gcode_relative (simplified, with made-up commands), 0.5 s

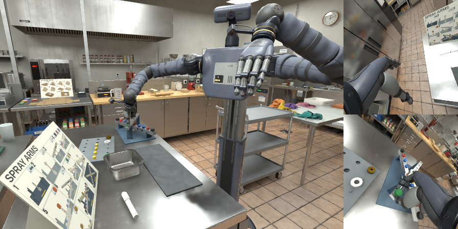R 362 -515 1028, -1 0 -100, -59 -81 0, 21, tips 15 29 124, 24 65 126, 7 64 125, -10 43 56, -22 42 51. L 563 238 1328, 0 0 -100, -100 0 0, 96, tips 15 12 123, 21 -106 124, 4 -106 125, -13 -107 122, -28 -104 102. Base. Camera 1100 383 1392, -77 -58 -26, -60 80 1

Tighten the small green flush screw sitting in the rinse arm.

T1 G91 G1 X1.0 Y-1.4 Z0.6 A0.0 B-0.4 C44.9 S29.8
T1 M100 (thumb) -0.2 -2.6 0.1
T1 M100 (index) 0.2 3.6 0.2
T1 M100 (middle) 0.1 5.0 0.3
T1 M100 (ring) 0.1 -1.2 3.2
T1 M100 (little) -0.4 -1.4 2.8
